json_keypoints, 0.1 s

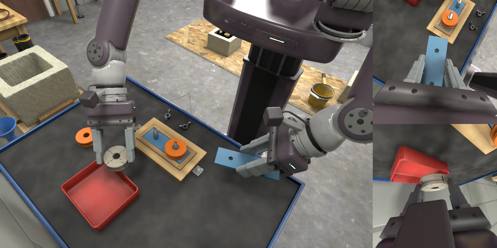R 649 -45 90, 47 47 -75, -69 72 2, 57. L 482 188 110, 24 -55 -80, -93 -37 -2, 44. Base. Camera 773 251 532, -51 -41 -75, -64 77 2
{"right": {"points": [591.9, -101.3, 179.9, 675.1, -72.9, 89.7, 622.2, -17.5, 90.8]}, "left": {"points": [454.0, 254.1, 206.1, 452.8, 176.1, 109.6, 511.8, 199.7, 110.6]}, "base": [0.0, 0.0, 0.000]}

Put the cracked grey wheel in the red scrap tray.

{"right": {"points": [630.7, -94.5, 176.7, 713.3, -69.3, 86.9, 671.1, -17.6, 87.4]}, "left": {"points": [453.5, 254.5, 206.8, 456.9, 178.2, 110.4, 506.5, 198.1, 111.2]}, "base": [-0.1, -0.2, 0.000]}
